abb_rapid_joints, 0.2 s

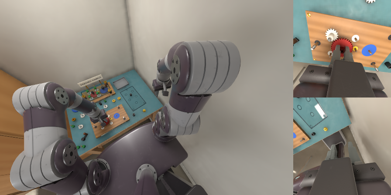R joints 29 -12 13 136 0 43 -12, 249 -297 245, 0 -1 -100, -30 -95 1, 36. L joints -15 24 34 107 1 14 13, 370 105 48, 1 0 -100, -2 -100 0, 15. Torso joints 705. Base. Camera 0 -37 766, 44 -28 -85, -54 -84 0
T_ROB_R: MoveAbsJ [29.3,-12.1,12.9,135.6,-0.5,43.2,-11.7], vmax, fine, tool0;
T_ROB_R: g_MoveTo 35.5;
T_ROB_L: MoveAbsJ [-15.0,24.1,34.4,107.3,0.8,13.6,12.9], vmax, fine, tool0;
T_ROB_L: g_MoveTo 14.5;
Set_torso [704.9];
Set_base [0.0,0.0,0.0];

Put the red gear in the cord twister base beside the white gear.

T_ROB_L: MoveAbsJ [-15.0,25.1,34.8,106.8,0.8,12.9,12.9], vmax, fine, tool0;
T_ROB_L: g_MoveTo 0.0;
Set_base [0.3,0.0,0.0];
